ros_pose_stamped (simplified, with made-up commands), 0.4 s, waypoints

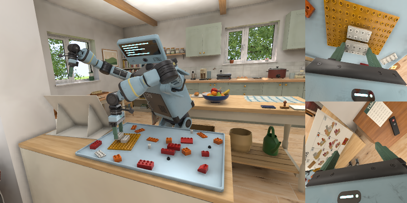R 644 -341 387, 25 -3 -97, -9 -100 1, 110. L 528 252 50, 0 1 -100, 73 69 0, 63. Base. Camera 839 1057 407, -56 -81 -21, -82 58 -5
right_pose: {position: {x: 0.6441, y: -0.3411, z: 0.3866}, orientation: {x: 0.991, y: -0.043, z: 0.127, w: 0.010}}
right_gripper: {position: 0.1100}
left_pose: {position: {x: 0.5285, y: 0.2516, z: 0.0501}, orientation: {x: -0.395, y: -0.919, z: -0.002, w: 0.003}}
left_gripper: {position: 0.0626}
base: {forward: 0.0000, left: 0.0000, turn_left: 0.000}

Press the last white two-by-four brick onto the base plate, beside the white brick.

right_pose: {position: {x: 0.6438, y: -0.3412, z: 0.3870}, orientation: {x: 0.991, y: -0.043, z: 0.127, w: 0.010}}
left_pose: {position: {x: 0.5288, y: 0.2518, z: 0.0451}, orientation: {x: -0.392, y: -0.920, z: -0.003, w: 0.004}}
left_gripper: {position: 0.0527}
base: {forward: -0.0001, left: 0.0001, turn_left: 0.000}
